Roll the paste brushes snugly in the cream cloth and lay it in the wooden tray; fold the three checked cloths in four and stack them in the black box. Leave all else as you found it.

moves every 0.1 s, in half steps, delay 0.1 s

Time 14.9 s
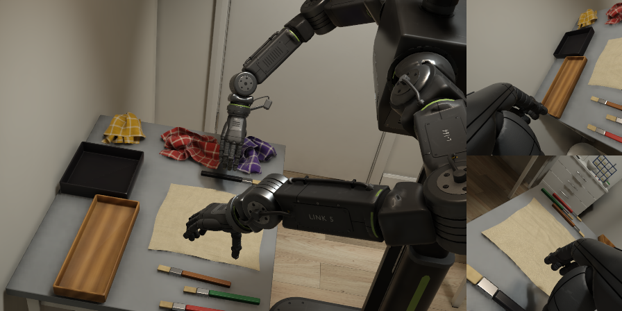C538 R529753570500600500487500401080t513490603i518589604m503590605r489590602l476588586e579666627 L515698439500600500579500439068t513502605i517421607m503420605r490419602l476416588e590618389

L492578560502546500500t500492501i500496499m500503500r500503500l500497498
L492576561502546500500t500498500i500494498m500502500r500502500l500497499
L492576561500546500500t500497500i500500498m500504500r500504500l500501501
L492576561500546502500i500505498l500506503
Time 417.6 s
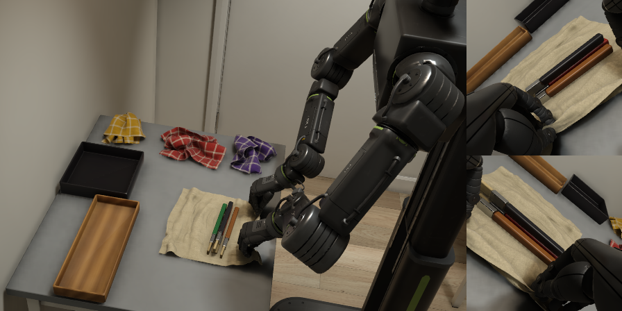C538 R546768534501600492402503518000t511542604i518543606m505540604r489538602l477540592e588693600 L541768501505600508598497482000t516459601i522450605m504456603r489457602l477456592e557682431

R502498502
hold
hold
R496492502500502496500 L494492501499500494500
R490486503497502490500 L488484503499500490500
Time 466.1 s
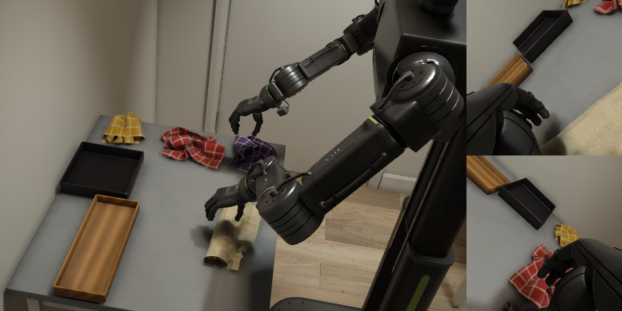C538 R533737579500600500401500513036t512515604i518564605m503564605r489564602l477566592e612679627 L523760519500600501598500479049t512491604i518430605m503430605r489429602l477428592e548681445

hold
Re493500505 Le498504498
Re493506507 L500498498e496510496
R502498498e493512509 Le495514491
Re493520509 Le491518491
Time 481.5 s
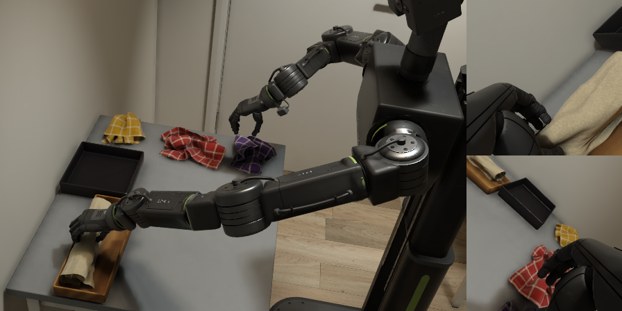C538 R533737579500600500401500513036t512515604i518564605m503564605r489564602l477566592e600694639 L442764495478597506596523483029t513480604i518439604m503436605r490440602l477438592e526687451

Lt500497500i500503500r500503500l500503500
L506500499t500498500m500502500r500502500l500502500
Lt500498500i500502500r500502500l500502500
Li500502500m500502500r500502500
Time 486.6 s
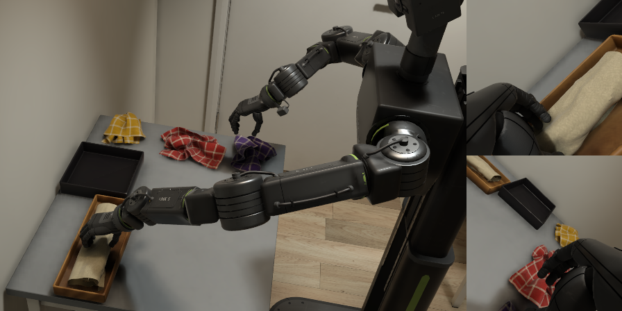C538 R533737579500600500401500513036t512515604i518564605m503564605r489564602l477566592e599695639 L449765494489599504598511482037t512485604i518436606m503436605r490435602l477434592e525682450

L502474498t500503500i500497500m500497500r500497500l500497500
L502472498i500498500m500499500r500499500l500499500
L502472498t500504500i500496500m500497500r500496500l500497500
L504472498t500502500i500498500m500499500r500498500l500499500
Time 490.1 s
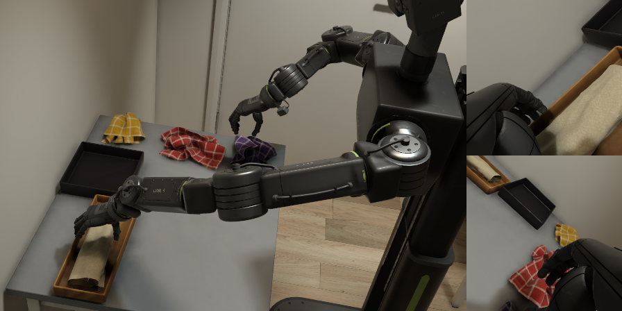C538 R533737579500600500401500513036t512515604i518564605m503564605r489564602l477566592e599695639 L448761496495600503598505483069t513502604i518420606m503420605r489420602l477419589e524678452

L504514500500500498500
L504514500
L502514500
L502514498
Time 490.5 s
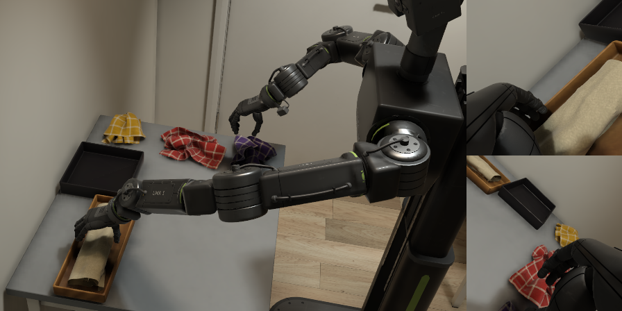C538 R533737579500600500401500513036t512515604i518564605m503564605r489564602l477566592e599695639 L448763496496600503599504483069t513502604i518420606m503420605r489420602l477419589e524680453

L502514498
L502514498500500498500e503522508
L502514498
L502514498
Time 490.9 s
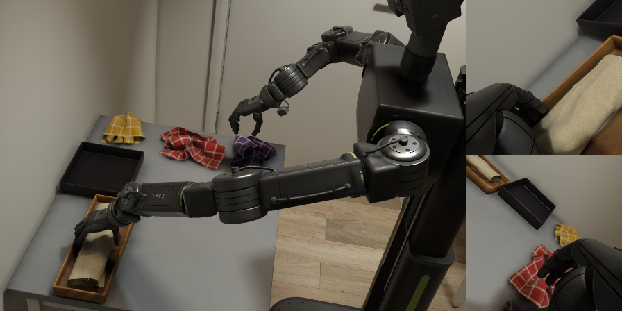C538 R533737579500600500401500513036t512515604i518564605m503564605r489564602l477566592e599695639 L448766496497600503599504483069t513502604i518420606m503420605r489420602l477419589e525682454

L502514498498500498500
L504514500
L502512500498500496500
L502508500
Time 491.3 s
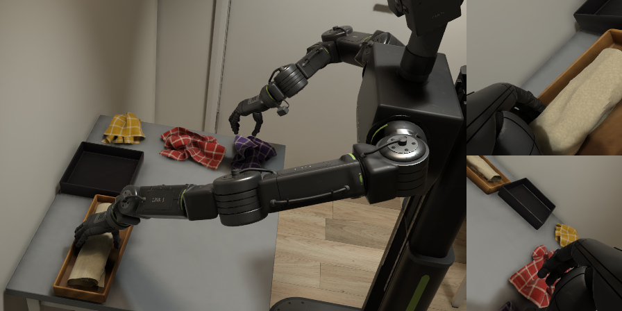C538 R533737579500600500401500513036t512515604i518564605m503564605r489564602l477566592e599695639 L448768496498600502599502483069t513502604i518420606m503420605r489420602l477419589e525685456

L502506498
hold
hold
hold
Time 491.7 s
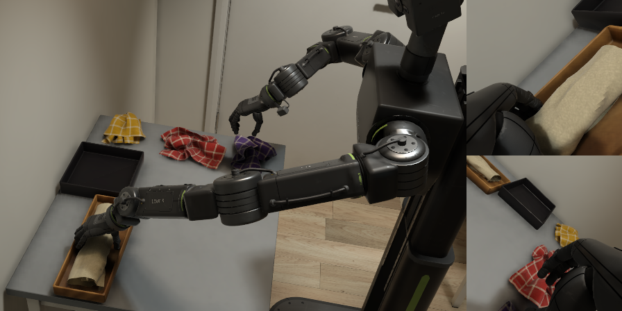C538 R533737579500600500401500513036t512515604i518564605m503564605r489564602l477566592e599695639 L448770496499600502599501483069t513502604i518420606m503420605r489420602l477419589e525686457

hold
Lm501499500
hold
L504498498
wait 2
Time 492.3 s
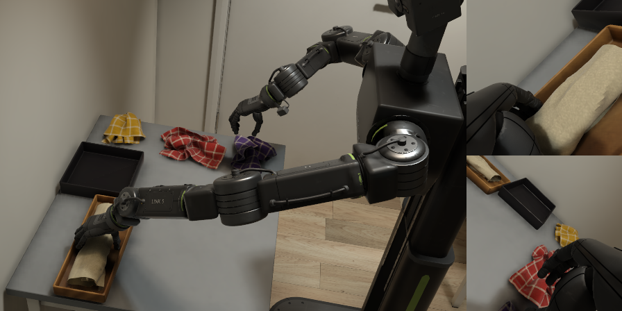C538 R533737579500600500401500513036t512515604i518564605m503564605r489564602l477566592e599695639 L448770496499600502599501483069t513502604i518420606m504420605r489420602l477419589e525686457

hold
Lt500497500i500502500m499502500r500502500l500502501
Lt500494501i499501500m499501500r500505500l500504502
Lt500491501i499503500m500502500r500505500
Lt499500500i500500499m500501500r501500500l499500500
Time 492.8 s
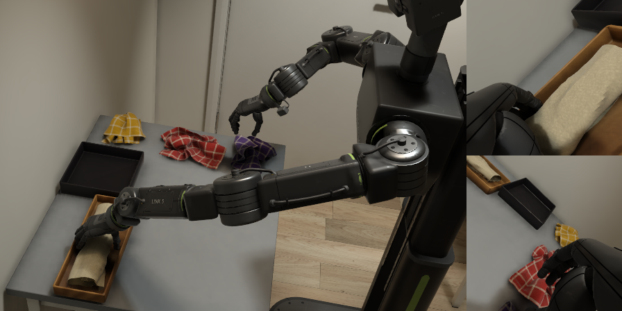C538 R533737579500600500401500513036t512515604i518564605m503564605r489564602l477566592e599695639 L448770496499600502599501483067t513500604i518421606m503421605r489421602l477420590e525686457

Lt500502500i500499500m500500499r500502500l500501501
Lt500498500i500502501m500502500r500503500l500502501
L502498500t500499499i500504500m500503500r500501500l500501500
Lt500498500i500503500m500501500r500502500l500502500
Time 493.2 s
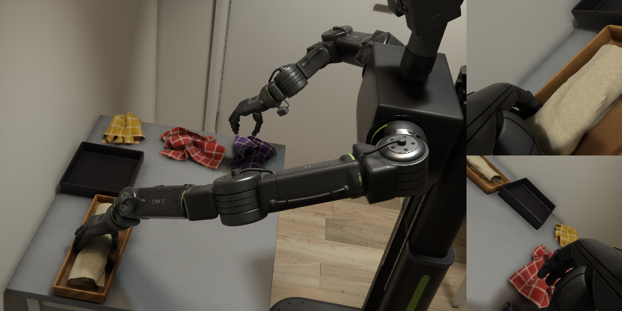C538 R533737579500600500401500513036t512515604i518564605m503564605r489564602l477566592e599695639 L448770496499600502599501483063t513497605i518421606m503422605r490425602l477424591e525686457

Lt500502499i500498499m500501500r500499500l499500500
Lt500499500i500499500l499498499
Lt500495500i500503500m500502500r500503500l499500499
Lt500493500i500505500m500502500r500504500
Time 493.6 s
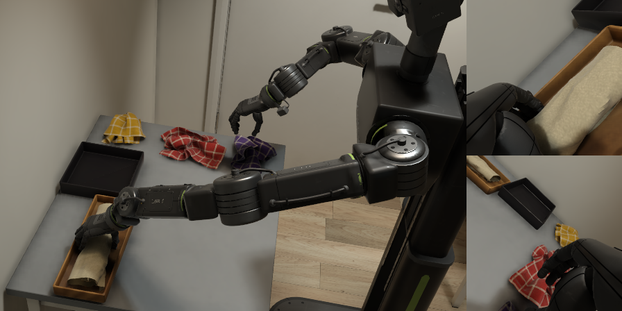C538 R533737579500600500401500513036t512515604i518564605m503564605r489564602l477566592e599695639 L447770496499600502599501483059t513495604i518423605m503424605r490425602l477427592e525686457

Lt500493500i500505500m500503500r500504500l500501499
Lt500493500i500505500m500503500r500504500l499501499
L502498498t500494500i500505500m500504500r500504500l499501499
Lt500495500i500505500m500504500r500504500l499501498
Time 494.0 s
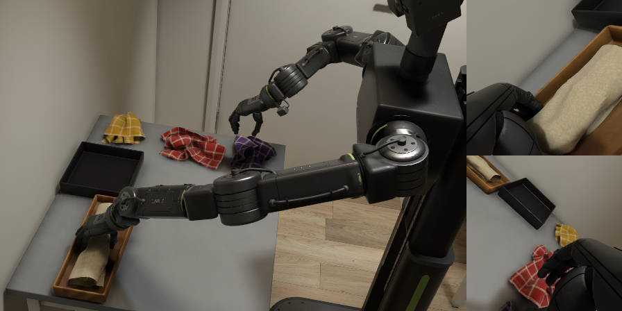C538 R533737579500600500401500513036t512515604i518564605m503564605r489564602l477566592e599695639 L447770496499600502599501483047t513488605i517428605m503428605r490431602l478432594e525686457

Lt500495499i500505500m500504500r500504500l499501498
L502498500t500495499i500505500m500504500r500504500l499502498
L500498500t500494499i500505500r500504500
Li500505500m500503500r500504500l500502500
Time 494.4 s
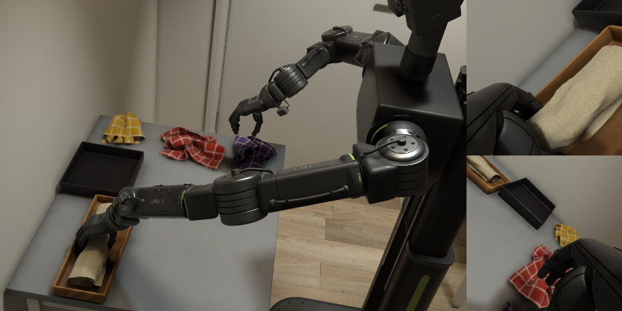C538 R533737579500600500401500513036t512515604i518564605m503564605r489564602l477566592e599695639 L447769496499600502599501483041t513485604i517431605m503432605r490434602l477435592e525686457

hold
Lt500493499i500505499
Lm500502499r500503500
hold
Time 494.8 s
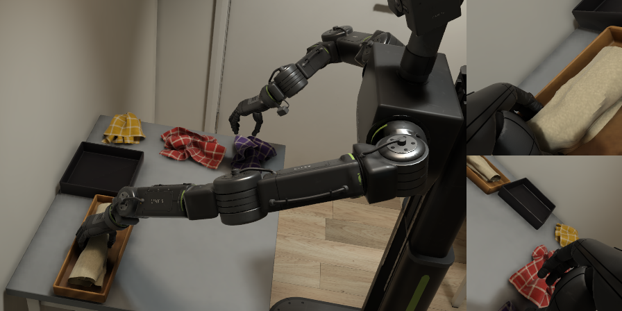C538 R533737579500600500401500513036t512515604i518564605m503564605r489564602l477566592e599695639 L447769496499600502599501483041t513486604i517432605m503433605r490435602l477436592e525687458

L502498498i500505500r500503500
Lm500502500
hold
hold
Ll500501500
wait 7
L508498499 B502500500
L514498497 B506500500
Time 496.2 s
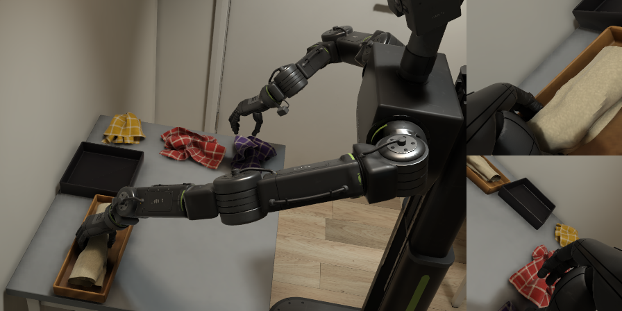C538 R533737579500600500401500513036t512515604i518564605m503564605r489564602l477566592e599695639 L447769496499600502599501483041t513486604i517432605m503434605r489436603l477437592e525687458

L522500496 B509500500
L527500495 B511500500
L533500493 B513500500
L539498494 B514500500
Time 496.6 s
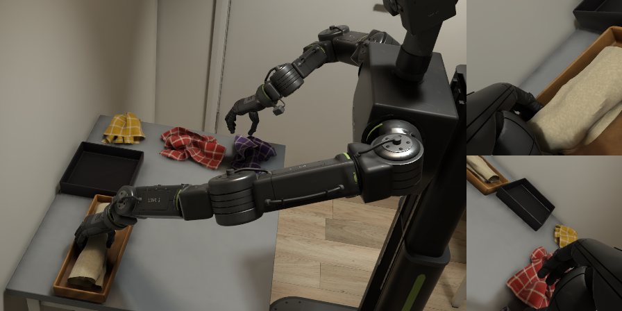C538 R530737579500600500401500513036t512515604i518564605m503564605r489564602l477566592e596695640 L446770496499600502599501483041t513486604i517433605m503434605r489436603l477437592e522685456

L541498494 B514500500
L539498494 B513500500
L537498494 B512500500
L531498495 B510500500
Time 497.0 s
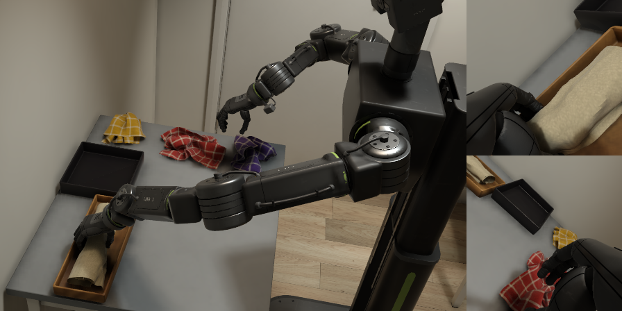C538 R524737580500600500401500513036t512515604i518564605m503564605r489564602l477566592e590695640 L446770496499600502599501483041t513487604i517433605m503434605r489436603l477437592e517684450

L524498496 B507500500
L516498498 B504500500
L512498497
hold
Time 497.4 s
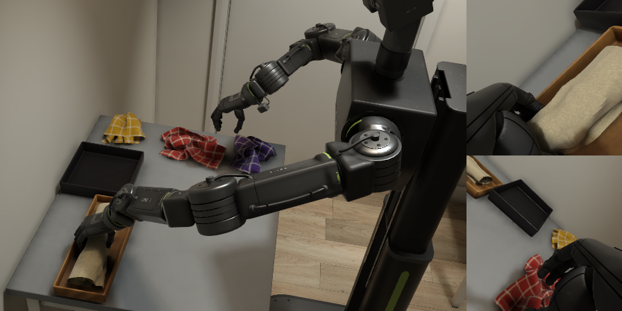C538 R521737581500600500401500513036t512515604i518564605m503564605r489564602l477566592e587695641 L446770496499600502599501483041t513486604i517433605m503434605r489436603l477437592e514683447

hold
hold
hold
R478500498499490506500
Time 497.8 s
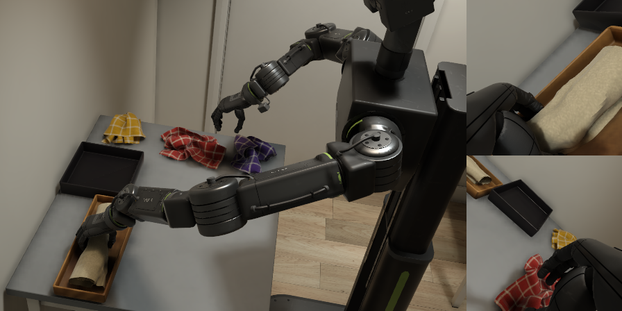C538 R521737581500600500401500513036t512515604i518564605m503564605r489564602l477566592e587695641 L447769496499600502599501483041t513486604i517433605m503434605r489436603l477437592e514683447

R454500497499480510500
R436500496499474514500
R428500495498470516500
R426500495498468518500
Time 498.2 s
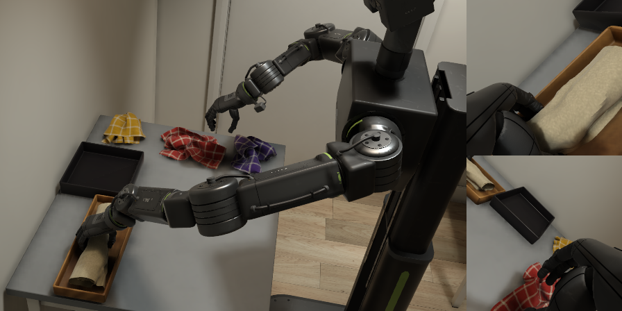C538 R516737580496600499400496506036t512515604i518564605m503564605r489564602l477566592e586695641 L447769496499600502599501483041t513486604i517433605m503434605r489436603l477437592e514683447

R426502495498468518500
R428504495498468518500
R428504493498468518500
R428504493498468518500
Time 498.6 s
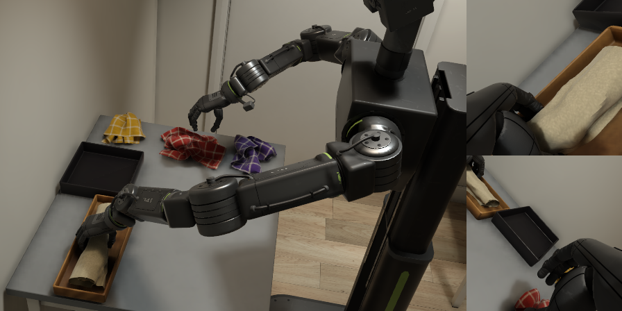C538 R505738580489599498401489491036t512515604i518564605m503564605r489564602l477566592e583696639 L447769496499600502599501483041t513486604i517433605m503434605r489436603l477437592e514683447

R428504493498468518500
R431506491496468518500
R433508491496468516500
R433510491494468516500
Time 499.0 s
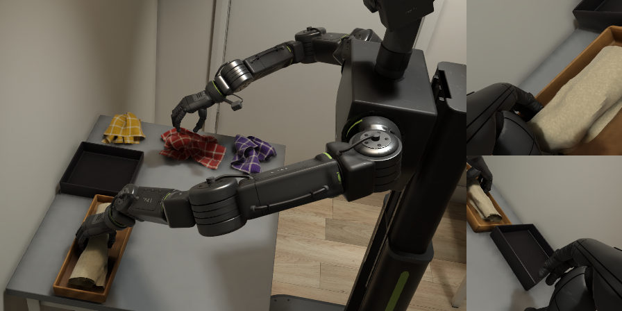C538 R492739578480598493406479472036t512515604i518564605m503564605r489564602l477566592e579697638 L447770496499600502599501483041t513486604i517432605m503434605r489436603l477437592e514683447

R433510491492468515500
R433512491490470515500
R435516491490470515500
R435518491490470515500
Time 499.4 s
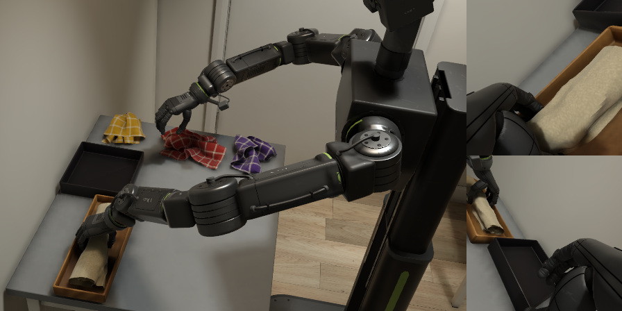C538 R481741576475596486415471456036t512515604i518564605m503564605r489564602l477566592e573697635 L447769496499600502599501483041t513486604i517433605m503434605r489436603l477437592e514683447

R434522493490470515500
R434524493490470515500
R432526493492472515500
R435526489490470515500
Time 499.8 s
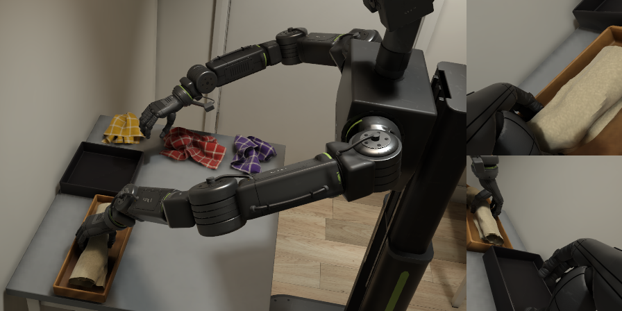C538 R470745575472593476426463444036t512515604i518564605m503564605r489564602l477566592e564696631 L447769496499600502599501483041t513486604i517433605m503434605r489436603l477437592e514683447

R437530488490470515500
R441534486488468515500
R447534485490470515500
R463524486493478511500
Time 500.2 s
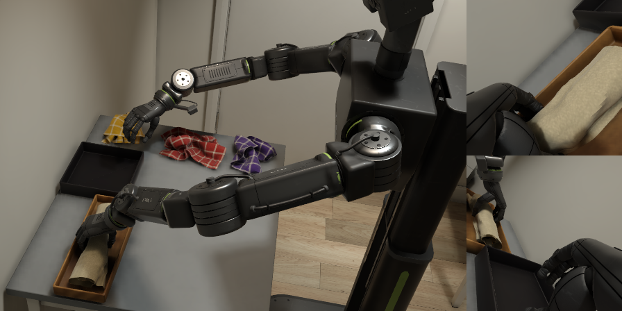C538 R460748574470590468437456436036t512515604i518564605m503564605r489564602l477566592e556705619 L447769496499600502599501483041t513486604i517433605m503434605r489436603l477437592e514683447

R481514490495488508500
hold
hold
hold
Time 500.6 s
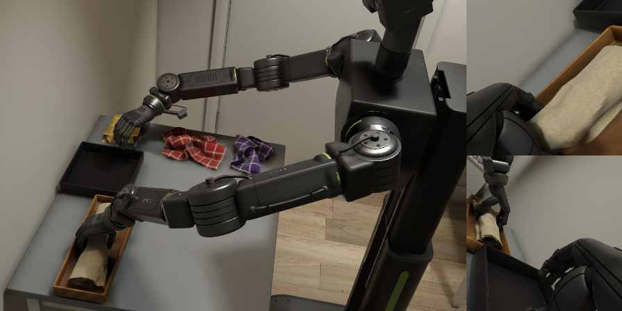C538 R454752571470587460447450431036t512515604i518564605m503564605r489564602l477566592e550708609 L447770496499600502599501483041t513486604i517432605m503434605r489436603l477437592e514683447

hold
L502496500
L502492500
L502488500
L502484498
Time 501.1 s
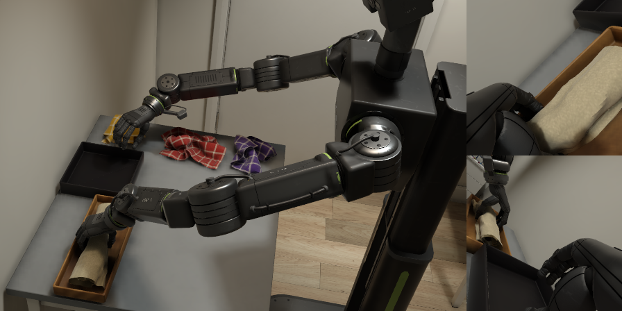C538 R454753571469586460447450431036t512515604i518564605m503564605r489564602l477566592e550708609 L447769496499600502599501483041t513486604i517433605m503434605r489436603l477437592e514683447

L502482498
L502478498
L502476500
L500472500
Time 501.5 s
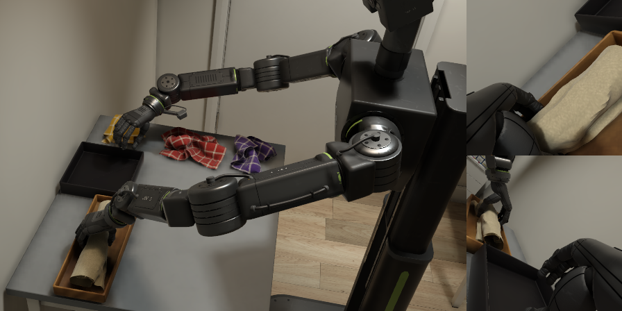C538 R454753572469587460447450431036t512515604i518564605m503564605r489564602l477566592e550708609 L447767496499600502599501483041t513486604i517433605m503434605r489436603l477437592e514681446

L500472502
L498470500
L498470500
L496470500
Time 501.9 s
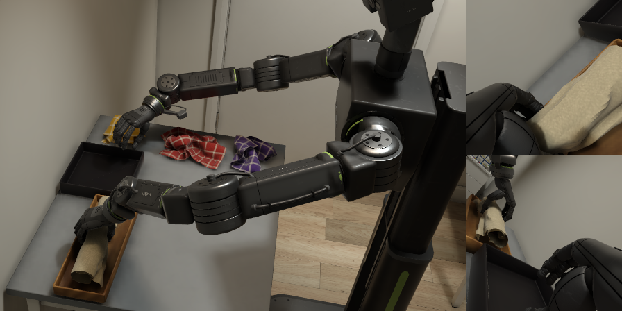C538 R454753572469587460447450431036t512515604i518564605m503564605r489564602l477566592e550708609 L446763496499600502599501483041t513486604i517433605m503434605r489436603l477437592e514679445

L496472502
L494472501
L494474501
L492476501
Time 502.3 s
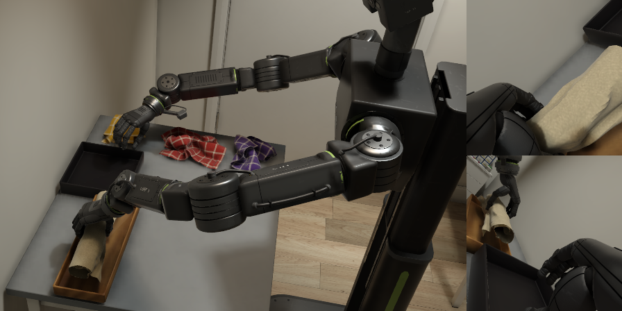C538 R454753572469587460447450431036t512515604i518564605m503564605r489564602l477566592e550708609 L445759496499600502599501483041t513486604i517433605m503434605r489436603l477437592e514677444

L490478501500500502500
L486480501
L484480502e494490516
L482480502502500502500e494488516
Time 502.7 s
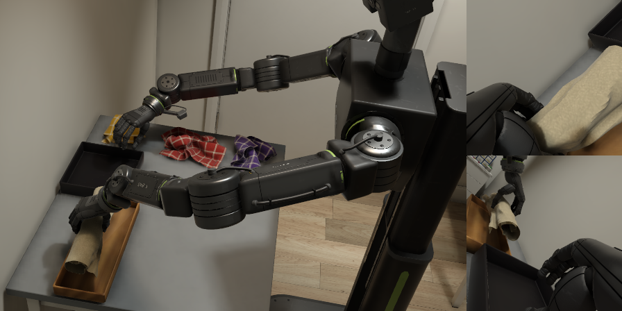C538 R454753572469587460447450431036t512515604i518564605m503564605r489564602l477566592e550708609 L443755496499600502599501483041t513486604i517433605m503434605r489436603l477437592e514675444

L478482504
L476482504
L476484504500500502500
L476484504
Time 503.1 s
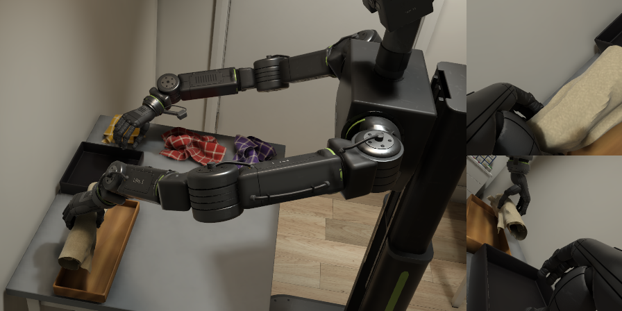C538 R454753572469587460447450431036t512515604i518564605m503564605r489564602l477566592e550708609 L440753497498600502599502483041t513486604i517433605m503434605r489436603l477437592e513674447

L482488502
L492492503500500502500
hold
hold
